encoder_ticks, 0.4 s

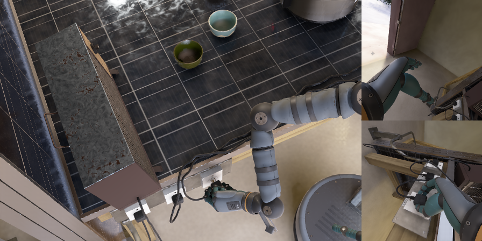R joints 57 48 -100 93 16 -101 64, 400 -386 686, -33 -76 -56, 93 -37 -5, 27, tips 13 25 124, 23 67 125, 6 68 125, -10 43 56, -22 42 51. L joints 83 31 -62 139 33 -98 140, 430 -18 1057, 47 -73 -49, -86 -51 -6, 96, tips 15 12 123, 21 -106 124, 4 -106 125, -13 -107 122, -28 -104 102. Torso joints 622. Camera 745 -60 2016, -29 -39 -88, -71 70 -8
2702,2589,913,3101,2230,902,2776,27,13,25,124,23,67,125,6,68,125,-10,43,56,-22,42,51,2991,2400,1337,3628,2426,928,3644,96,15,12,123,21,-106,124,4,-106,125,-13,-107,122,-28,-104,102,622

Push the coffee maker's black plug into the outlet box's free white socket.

2700,2591,912,3101,2227,901,2778,12,17,64,107,21,46,118,5,48,117,-11,42,56,-21,41,51,2991,2401,1338,3628,2428,927,3643,96,15,12,123,21,-106,124,4,-106,125,-13,-107,122,-28,-104,102,622
